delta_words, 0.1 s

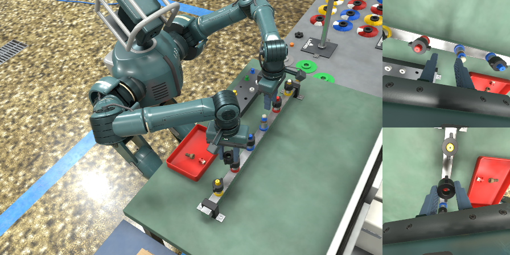R 19 827 621, 0 100 0, -96 0 27, 31. L 174 842 844, 0 100 1, -55 1 -83, 34. Base. Camera 986, -8 74 67, 99 11 0

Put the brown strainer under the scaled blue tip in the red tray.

R left 31 down 2 near 44 cw 2 close 31 L left 15 down 2 near 24 tipaway 0 B500500500
